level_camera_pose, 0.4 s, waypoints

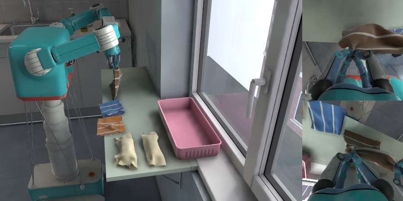R -221 560 1485, -4 100 4, 22 -3 97, 0, tips 0 -4 123, 4 0 127, 0 7 127, -10 0 127. L -260 561 1630, -4 100 -5, 86 0 -51, 3, tips 0 9 124, 8 0 123, 0 -7 124, -9 0 123. Base. Camera 768, 0 47 88, 100 1 0
R445640621496600504522497597000t500500500i500500500m500500500r500500500 L435640658496600495586500449003t500500500i500500500m500500500r500500500 B500500500

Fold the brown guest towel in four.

R441629622496600504523497597000t500526478i454500458m500456458r544500458 L432629659494600493584501445000t500472479i464500467m500537465r536500468
